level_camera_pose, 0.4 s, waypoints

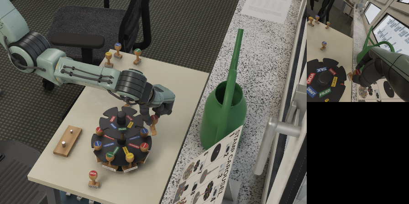R 48 1102 1056, 1 100 -1, 66 0 75, 10, tips 19 36 148, 21 75 150, 9 54 76, -13 51 68. Camera 2032, 3 70 71, 100 -4 0
R512775514501600499566500575010t500500500i500500500m500500500r500500500

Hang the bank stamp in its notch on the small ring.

R507776523500600500530500595000t501509498i501491498m500499501r500499500
